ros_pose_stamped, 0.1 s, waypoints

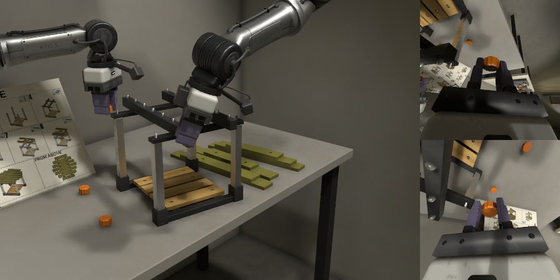R -61 59 987, 0 0 -100, 68 -74 0, 27. L 238 125 990, -16 -33 -93, 91 -42 0, 27. Base. Camera 1052 -291 1317, -81 47 -35, 50 86 -1
right_pose: {position: {x: -0.0606, y: 0.0587, z: 0.9873}, orientation: {x: -0.932, y: -0.364, z: 0.000, w: 0.001}}
right_gripper: {position: 0.0269}
left_pose: {position: {x: 0.2376, y: 0.1250, z: 0.9901}, orientation: {x: 0.829, y: 0.527, z: -0.160, w: 0.100}}
left_gripper: {position: 0.0270}
base: {forward: 0.0000, left: 0.0000, turn_left: 0.000}

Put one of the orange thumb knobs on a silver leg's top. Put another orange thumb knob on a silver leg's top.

right_pose: {position: {x: -0.0933, y: 0.0940, z: 1.0073}, orientation: {x: -0.854, y: -0.520, z: 0.000, w: 0.001}}
right_gripper: {position: 0.0178}
left_pose: {position: {x: 0.2492, y: 0.1645, z: 1.0201}, orientation: {x: 0.602, y: 0.775, z: -0.122, w: 0.145}}
left_gripper: {position: 0.0183}
base: {forward: 0.0006, left: -0.0001, turn_left: -0.001}
